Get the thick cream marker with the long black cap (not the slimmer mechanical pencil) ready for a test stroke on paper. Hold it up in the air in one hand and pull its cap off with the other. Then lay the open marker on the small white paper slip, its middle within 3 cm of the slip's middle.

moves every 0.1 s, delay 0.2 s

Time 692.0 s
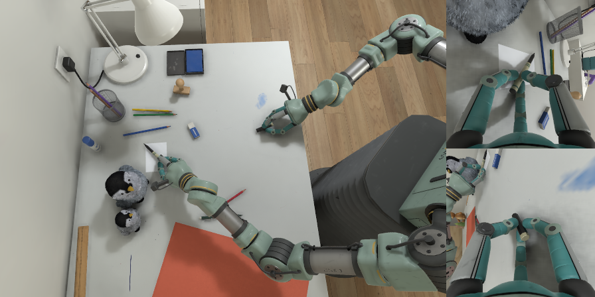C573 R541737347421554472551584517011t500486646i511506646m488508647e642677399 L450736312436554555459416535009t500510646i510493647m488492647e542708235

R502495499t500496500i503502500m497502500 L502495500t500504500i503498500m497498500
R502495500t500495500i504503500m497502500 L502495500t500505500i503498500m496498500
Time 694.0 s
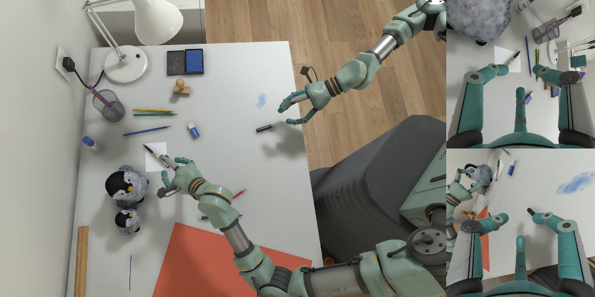C573 R553715351421554472552584517048t500468647i527516646m472516647e652660408 L459715304437554555459416535048t500532647i528484647m472484646e539700217

hold
hold
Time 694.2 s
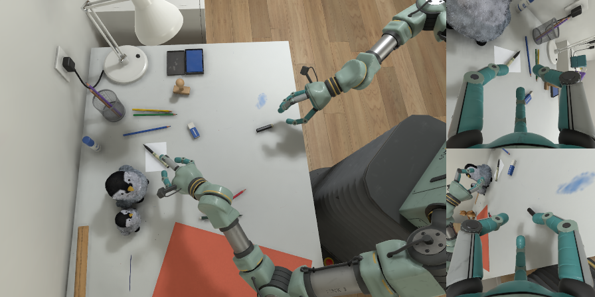C573 R553715351421554472551584517048t500468647i527516646m472516647e652660408 L459715304437554555459416535048t500532647i528484647m472484646e539700217

hold
hold
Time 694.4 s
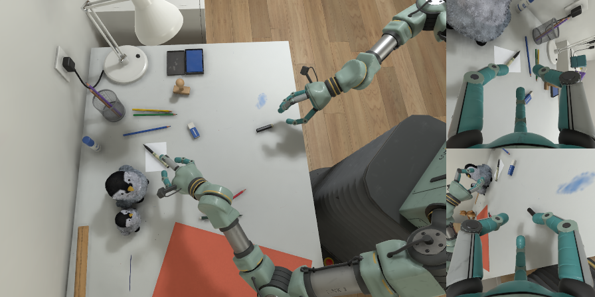C573 R553715351421554472551584517048t500468647i527516646m472516647e652660408 L459715304437554555459416535048t500532647i528484647m472484646e539700217

hold
hold
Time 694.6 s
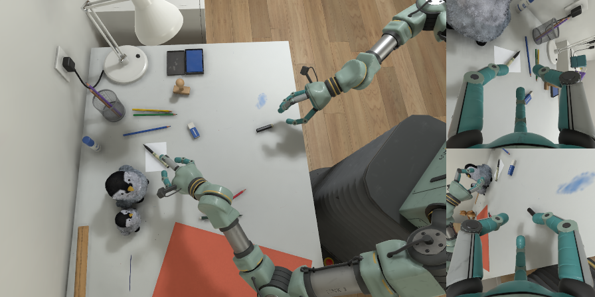C573 R553715351421554472551584517048t500468647i527516646m472516647e652660408 L459715304437554555459416535048t500532647i528484647m472484646e539700217

done
